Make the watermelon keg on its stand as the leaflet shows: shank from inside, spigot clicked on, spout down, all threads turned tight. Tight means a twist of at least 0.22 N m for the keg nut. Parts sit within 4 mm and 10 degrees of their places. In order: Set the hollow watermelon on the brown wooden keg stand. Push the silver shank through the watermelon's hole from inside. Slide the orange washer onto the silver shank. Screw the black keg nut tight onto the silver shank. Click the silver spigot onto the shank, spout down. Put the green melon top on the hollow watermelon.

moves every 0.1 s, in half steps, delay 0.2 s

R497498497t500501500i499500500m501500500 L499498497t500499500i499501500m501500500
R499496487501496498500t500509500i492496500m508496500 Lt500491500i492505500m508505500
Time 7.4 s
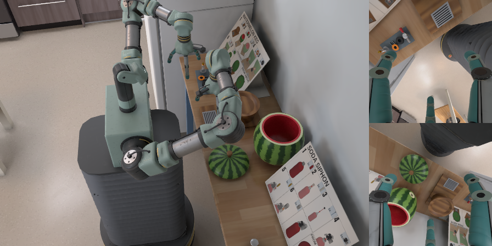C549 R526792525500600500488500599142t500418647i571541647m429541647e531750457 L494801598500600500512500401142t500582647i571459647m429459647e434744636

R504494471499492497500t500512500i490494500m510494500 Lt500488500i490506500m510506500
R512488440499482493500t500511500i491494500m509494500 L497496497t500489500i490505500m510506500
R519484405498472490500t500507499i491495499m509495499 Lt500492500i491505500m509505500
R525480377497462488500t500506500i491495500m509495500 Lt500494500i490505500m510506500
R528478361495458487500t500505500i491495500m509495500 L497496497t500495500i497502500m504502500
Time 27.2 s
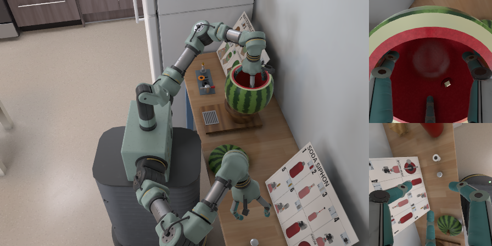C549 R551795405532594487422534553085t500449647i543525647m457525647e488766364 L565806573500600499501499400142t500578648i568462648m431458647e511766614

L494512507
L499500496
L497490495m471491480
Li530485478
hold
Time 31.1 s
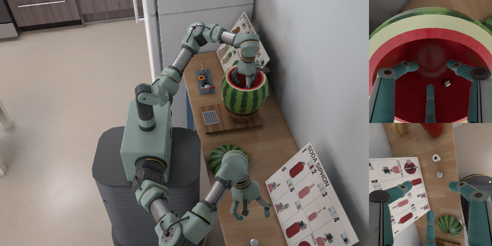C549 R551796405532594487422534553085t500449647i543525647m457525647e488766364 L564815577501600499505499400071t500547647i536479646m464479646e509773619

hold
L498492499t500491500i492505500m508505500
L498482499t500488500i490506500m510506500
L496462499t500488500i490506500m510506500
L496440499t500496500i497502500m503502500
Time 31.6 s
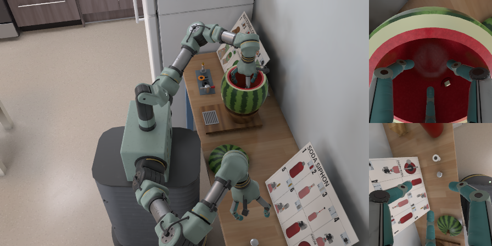C549 R551795405532594487422534553085t500449647i543525647m457525647e488766364 L564814577501600499505499400066t500541647i535480647m464479646e509772619

L494420498t500495499i494503499m505503499
L494410498t500496500i497502500m503501500
L487410493t500496500i496502500m504502500
L477416484t500499500i499501500m501501500
L457430468t500495499i494504499m506504499
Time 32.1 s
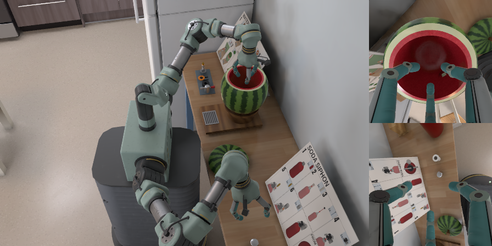C549 R551795405532594487422534553085t500449647i543525647m457525647e488766364 L563798577501600499505499400050t500532647i528484646m471483646e507763614

L431452449t500498500i499501500m501501500
L423472440t500495499i495503499m505503499
L435486450t500502501i502499501m499499501
L459492468
L479496486
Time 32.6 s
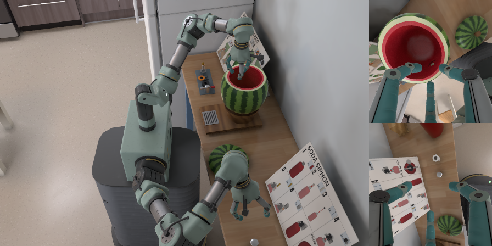C549 R551795405532594487422534553085t500449647i543525647m457525647e488766364 L551789567501600500505499400041t500528646i524486646m475486646e504757612

Lt500501500i501499500
hold
hold
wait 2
L498498499
L499498498
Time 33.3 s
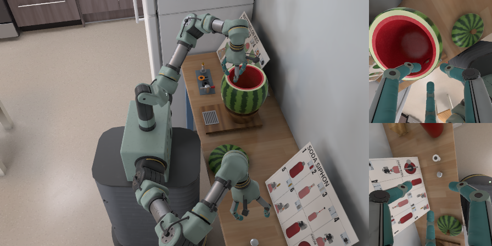C549 R551795405532594487422534553085t500449647i543525647m457525647e488766364 L548788565501600499505499400046t500531647i527485647m473484647e503757612

hold
hold
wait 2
B499502504
B498506513
B496511523
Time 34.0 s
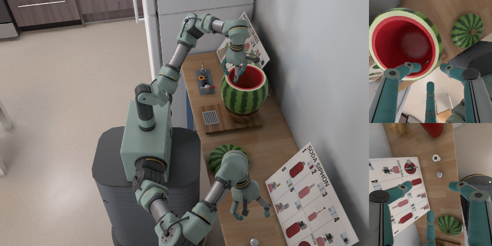C549 R551796405532594487422534553085t500449647i543525647m457525647e489766364 L548788565501600499505499400046t500531647i527485647m473484647e503757613

B495516531
B493520540
L496498505 B491524548
B490528556
B489531563
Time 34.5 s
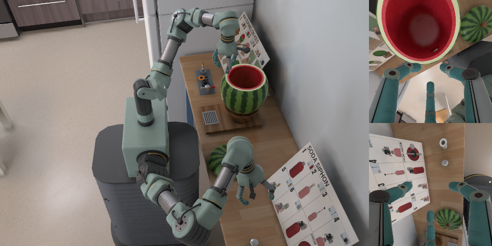C549 R559796427533594491416534543085t500449647i543525647m457525647e502766379 L536788585501600499517499402046t500531647i527485647m473484647e485757627

B487534569
B485536574
B485538578
B484539581
B484540583
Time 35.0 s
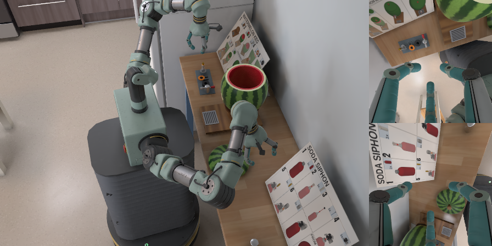C549 R565796475534594500408534521085t500449647i543525647m457525647e522766413 L503788622501600500542499409046t500531647i527485647m473484647e443757649

B483541585
B483541585
B483541583
B484540581
B485538578
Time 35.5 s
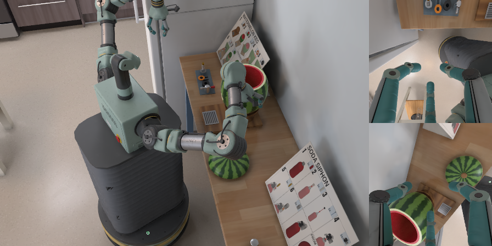C549 R556795531533594510406534492085t500449647i543525647m457525647e533766460 L452788653501600500567499426046t500531647i527485647m473484647e387757661

B486535574
B487533569
B488531563
B490527556
B491523548
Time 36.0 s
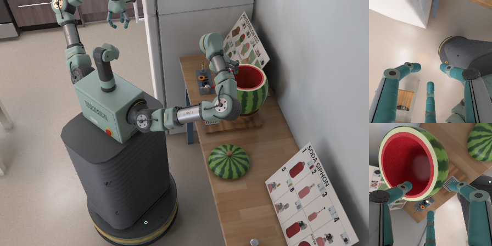C549 R535795576529594518412534467085t500449647i543525647m457525647e532766501 L403788666501600500584499446046t500531647i527485647m473484647e338757657

B493520540
B495516531
B497511522
B498506513
hold
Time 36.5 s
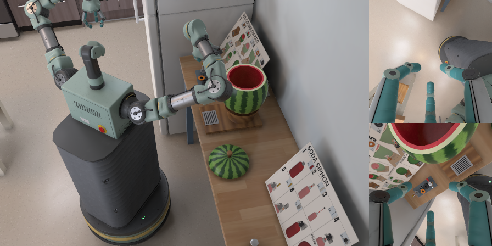C549 R519795597527594522417534456085t500449647i543525647m457525647e527766522 L376788668501600500591499458046t500531647i527485647m473484647e314757650

hold
hold
hold
hold
R497506513498496500500t500502500i498499500m502499500
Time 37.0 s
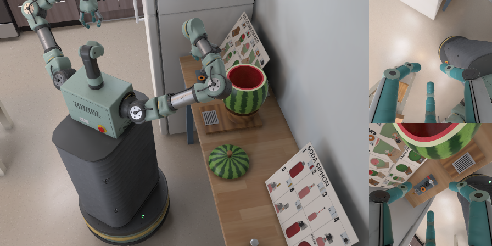C549 R519796597526594523417534455085t500449647i543525647m457525647e527766523 L375788667501600500591499459046t500531647i527485647m473484647e312757649

R499518533494492501500t500511500i491495500m509495500
R500538567489484504500t500512500i490494500m510494500
R500552596483476508500t500512500i490494500m510494500
R499566619482472510500t500513500i489494500m511494500
R497572629480468511500t500513500i489494500m511494500
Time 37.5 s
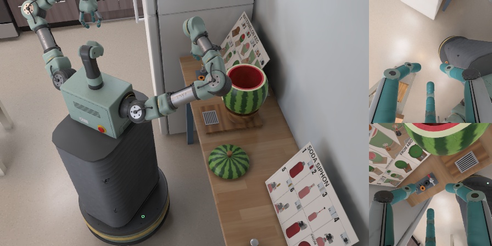C549 R519800605523595520420530449065t500460647i536521647m464521647e527766528 L375788667501600501591499459046t500531647i527485647m473484647e312757649

R498574631482468510500t500503499i496498499m504498499
R498574631482466512500t500512496i485491495m515491495
R498574631485466514500t500503499i497498499m503498499
R497576629485466514500t500511496i487493495m513493495
R499580625486468513500t500496502i503502502m497502502
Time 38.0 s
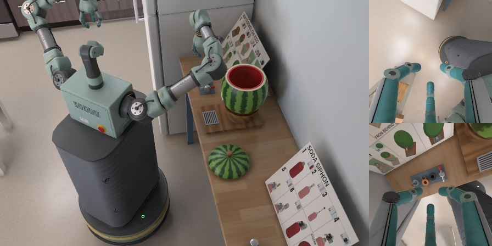C549 R518817635510599508434512426029t500477645i519511644m481511644e523770562 L375788668501600500591499459046t500531647i527485647m473484647e312757649

R500584615488470513500t500504499i493496498m507496498
R499592582492478508500t500495502i506503503m494503503
R500594547497486505500
R500580518t500496502
R503556503t500498501
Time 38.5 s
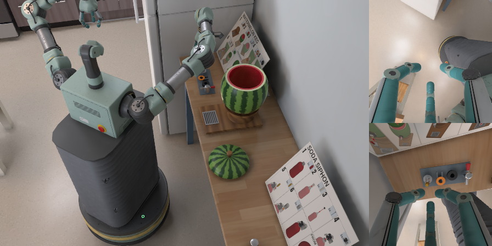C549 R518835657501600500449500414027t500477645i518510645m482511645e513779585 L375788668501600500591499459046t500531647i527485647m473484647e312757649

R502528498
R501510496500500500500
hold
hold
R500498498
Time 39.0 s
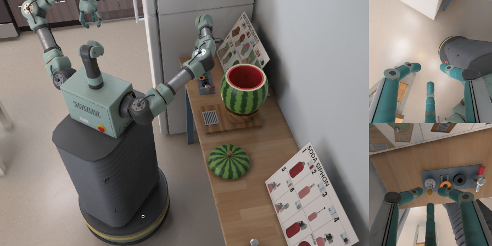C549 R518845658500600500451500413035t500474646i522513646m478513646e514786587 L375788668501600500591499459046t500531647i527485647m473484647e312757649

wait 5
R501496496
hold
hold
R497508497
R495520497
R493534497
R494540499
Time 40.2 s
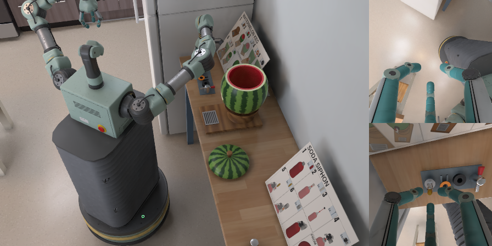C549 R518845658500600500451500413035t500474646i522513646m478513646e514787587 L375788668501600500591499459046t500531647i527485647m473484647e312757649

R496540499
R498534498
R500524498
R499518496
hold
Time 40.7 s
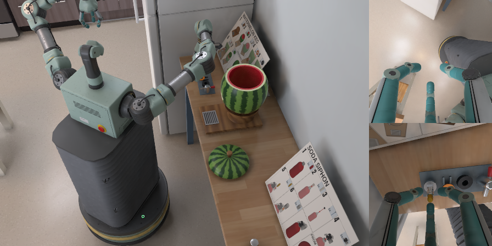C549 R517853658500600500451500413035t500474646i522513646m478513646e515791588 L375788668501600500591499459046t500531647i527485647m473484647e312757649

hold
hold
Rt500504500i497498500m503498500
Rt500505500i496498500m504498500
Rt500505500
Rt500505500i496498500m504498500
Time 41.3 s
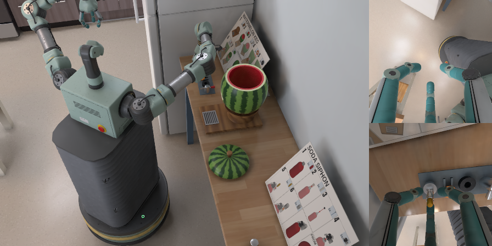C549 R517856658500600500451500413032t500476646i521512646m479512646e515792588 L375788668501600500591499459046t500531647i527485647m473484647e312757649

Rt500505500i496498500m504498500
Rt500505500i496498500m504498500
Rt500505500i496498500m504498500
Rt500505500i496498500m504498500
Rt500505500i496498500m504498500
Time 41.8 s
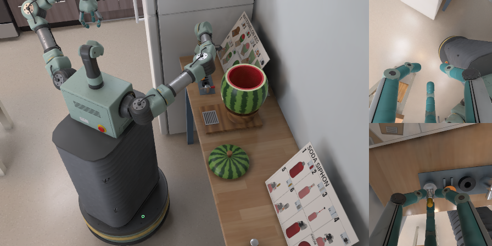C549 R517856658500600500451500413018t500484647i515509646m485509646e515792588 L375788668501600500591499459046t500531647i527485647m473484647e312757649

Rt500499500i496497500m500499500
Rt500504498i496497498m505496498
Rt500512493i486492491m515491491
Rt500517491i482490488m520489487
hold
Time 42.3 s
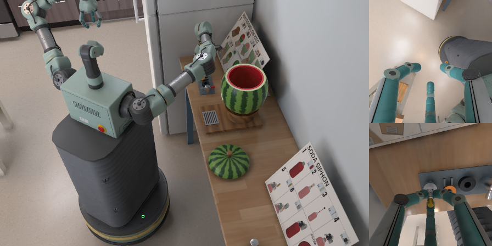C549 R517855658500600500451500413013t500486647i512507647m486508647e515792588 L375788668501600500591499459046t500531647i527485647m473484647e312757649

Rm518489488
hold
hold
R500484498 L514498491499504496500
R500468498 L531496481496508491500
R500440498 L560496466492516481500
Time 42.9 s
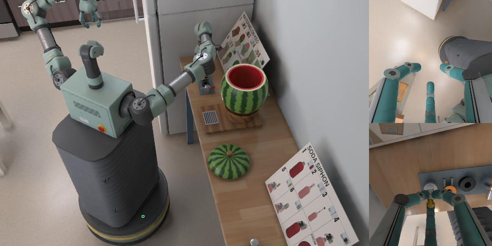C549 R517855658500600500451500413010t500488646i511506646m488507646e515792588 L375788667502600500591499459046t500531647i527485647m473484647e312757649

R499416496 L584496455490522472500
R497398495500502502500t500516491i481490487m520487486 L605496445488528464500
R492388492501502504500t500518490i479488485m523486484 L614496440489530459500
R476388483499504513500t500520488i477487483m525485482 L617496438491532457500
R458392474498508521500 L619496437493530457500
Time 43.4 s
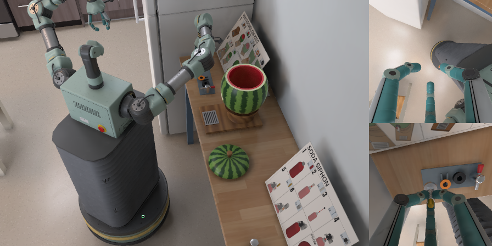C549 R517838658499600500450500413010t500488646i511506646m488507646e513782587 L394788658521597492581478445046t500531647i527485647m473484647e319762656

R434402461495512534500 L619496437492530455500
R415410449493516542500 L619496437494528454500
R403418441490518549500 L619498437496528454500e557538535
R399422438489520554500 L619498437498528453500
R397424439487520554500 L615498438500526453500
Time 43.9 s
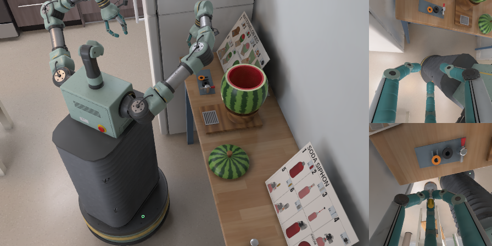C549 R502817650475597498444484419009t500488646i511506646m488507646e513773582 L420787645547586480555453431046t500531647i527485647m473484647e331769664

R397426439485518554500 L608498442500524455500
R395428439483518553500 L586498453500518463500
R395428439481516553500 L560498466500512473500
R397428440480516551500 L533496481
R404432443482514549500
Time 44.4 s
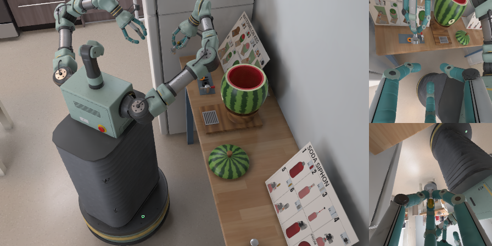C549 R481803639443582495445457428009t500488646i511506646m488507646e518775575 L441787634565570471529441425046t500531647i527485647m473484647e341776669

R422446453484510540500
R444462467488506529500
R468478482
R484490493498502509500
R495496497
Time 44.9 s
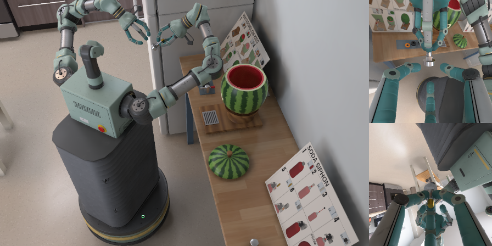C549 R463790629421560492456434439009t500488646i511506646m488507646e524783571 L444787632568567470526440424046t500531647i527485647m473484647e344777670

hold
Rm525484481
hold
B501495494
B503487483
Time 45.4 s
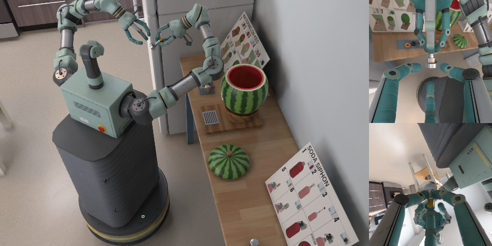C549 R463790629419559492457433439009t500488646i511506646m488507646e524783570 L444787633567567470526440424046t500531647i527485647m473484647e344777670

R503498495500500500500 B505478471
B506469460
B507460449
B508452439
B509447432
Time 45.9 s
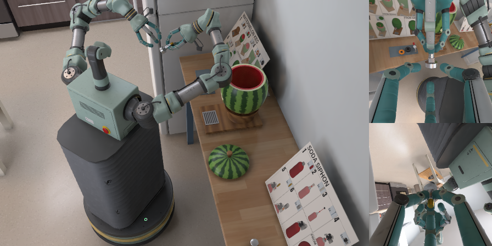C549 R483790616419559501450433445009t500488646i511506646m488507646e538783550 L465787622564567462517440422046t500531647i527485647m473484647e371777670

B509443426
B509440422
B510438420
B510438420
B509439421
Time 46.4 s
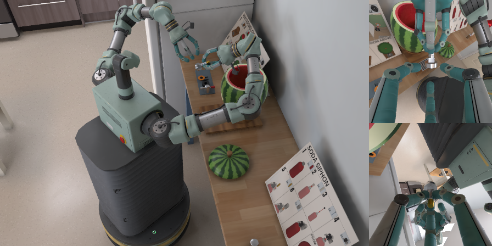C549 R526790577423559523437433460009t500488646i511506646m488507646e561783499 L511787588551567446495440420046t500531647i527485647m473484647e432777659

B509442425
B509447432
B508453439
L495498506 B507460448
B506468458
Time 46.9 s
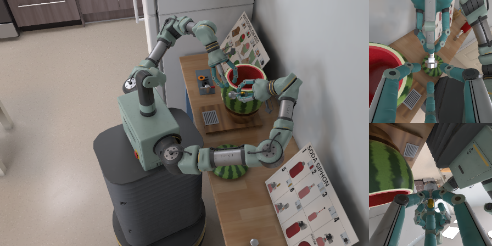C549 R555790532430559541430433476009t500488646i511506646m488507646e569783454 L542787546537568436476440423046t500531647i527485647m473484647e478777639

B504477470
B503486482
hold
hold
hold
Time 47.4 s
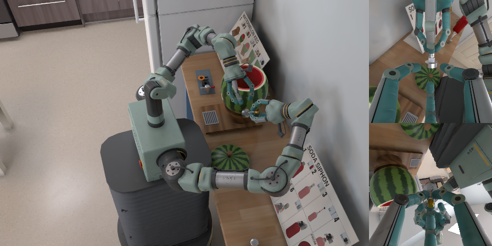C549 R564790509436559549427433485009t500488646i511506646m488507646e569783425 L553787524529568432467440427046t500531647i527485647m473484647e504777621

hold
Rt499520489i477488484m525483481
hold
hold
hold
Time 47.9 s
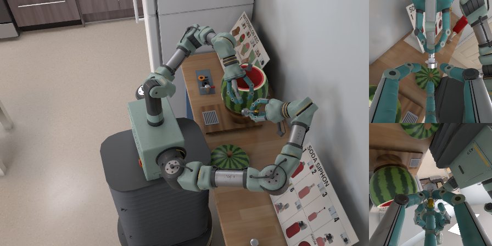C549 R564790510436559549427433485009t500488646i511506646m488507646e569783425 L553787525529567432467440427046t500531647i527485647m473484647e505777620

hold
L499502494
L502508487
L506518477
L509526470498500499500
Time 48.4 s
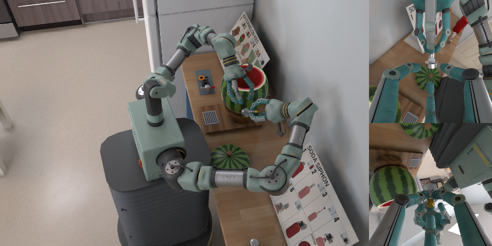C549 R564790510436559549427433485009t500488646i511506646m488507646e569783425 L553787525529567432467440427046t500531647i527485647m473484647e505777620

L511530464
L512532462
L509526467
L506518477
L501508488
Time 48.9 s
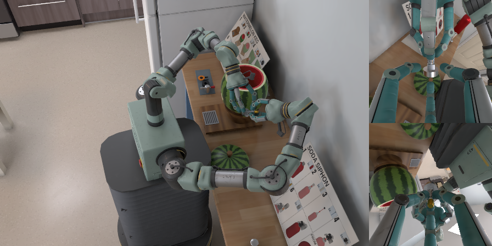C549 R564790510436559549427433485009t500488646i511506646m488507646e569783425 L556794517529567432467440427046t500531647i527485647m473484647e510780617

hold
hold
L497498500t500495500i496502500m504502500
Lt500494500m504503500
Lt500494500i496503500m505503500
Lt500494500i496503500m505503500
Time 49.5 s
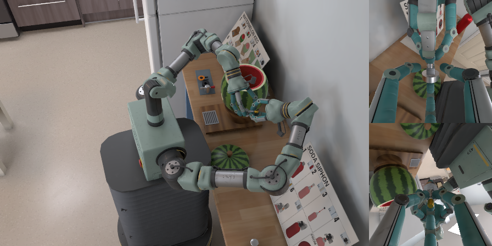C549 R564790510436559549427433485009t500488646i511506646m488507646e569783425 L556795516529567432467440427042t500528647i525485647m475485647e511780616

Lt500494500i496503500m505503500
Lt500494500i496502500m505503500
Lt500497500i495502500m505503500
Lt500500499i495502500m505503500
Li495503500m501501500
